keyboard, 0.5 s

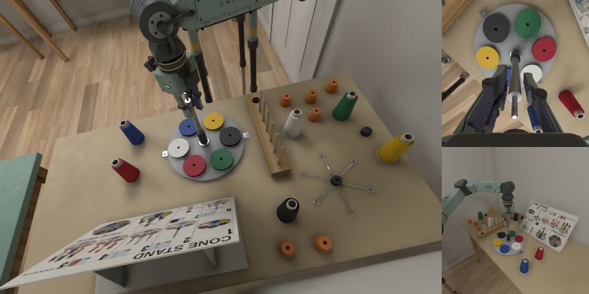R -140 437 374, 0 100 0, -46 0 -89, 25. Base. Camera 646, -11 87 49, 99 13 0

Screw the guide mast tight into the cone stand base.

> q62
